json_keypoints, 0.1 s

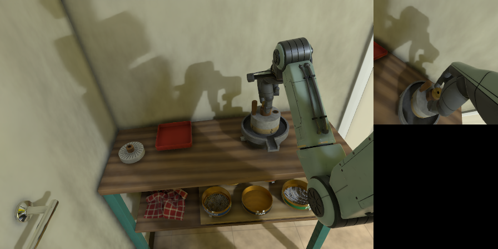R 439 -380 168, 0 0 -100, 60 -80 0, 23, tips 19 28 149, 20 87 150, 8 52 89, -13 48 79. Base. Camera 190 276 647, 55 -56 -62, -78 -61 -14
{"arm": {"points": [438.4, -379.5, 288.3, 425.7, -362.8, 168.3, 451.5, -396.7, 168.4], "thumb": [18.9, 28.3, 148.6], "index": [19.5, 87.4, 150.1], "middle": [8.3, 52.5, 89.4], "ring": [-13.4, 48.4, 79.5]}, "base": [0.0, 0.0, 0.000]}

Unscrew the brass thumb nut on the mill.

{"arm": {"points": [445.1, -377.8, 287.7, 433.7, -362.6, 167.7, 456.9, -393.1, 167.8], "thumb": [19.0, 28.3, 148.7], "index": [20.4, 78.1, 149.1], "middle": [8.2, 52.9, 89.0], "ring": [-13.4, 48.7, 79.8]}}
